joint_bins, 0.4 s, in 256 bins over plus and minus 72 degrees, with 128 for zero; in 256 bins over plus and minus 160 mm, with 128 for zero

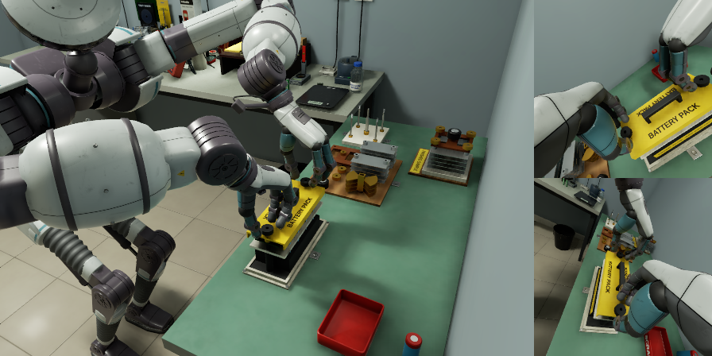R joints 146 51 -107 107 113 -51 -20, 724 -114 145, -1 -1 -100, 36 93 -1, 31, tips 21 32 154, 34 84 155, 9 84 154. L joints 150 43 -108 119 67 -69 77, 728 80 147, 1 2 -100, -100 9 -1, 31, tips 22 -32 153, 34 -84 155, 8 -84 155. Torso joints 270. Base. Camera 1040 -680 674, -40 74 -54, 89 45 -5

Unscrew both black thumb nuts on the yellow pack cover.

140 128 117 142 84 130 209 68 128 128 128 128 128 128 128 128 128 126 135 129 122 151 154 64 67 128 128 128 128 128 128 128 128 128 126 128 128 128
